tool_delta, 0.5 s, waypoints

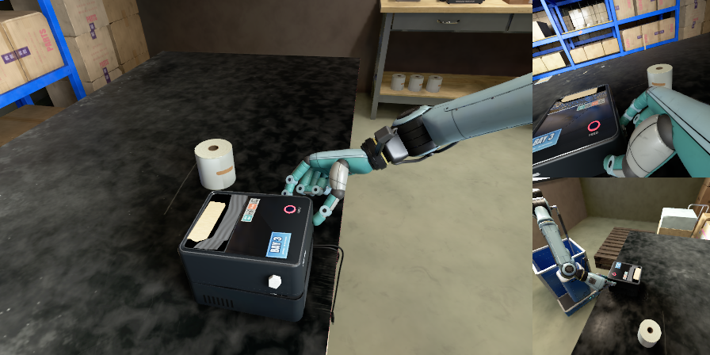R 54 451 502, -51 68 -53, -74 -3 68, 36, tips 18 20 148, 19 95 149, 7 53 75, -12 51 67, -26 50 61. Camera 585, -3 59 80, 100 4 0

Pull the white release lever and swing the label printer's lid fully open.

R550526472522494525485t502528494i503471494m500500501r500501499l500500500
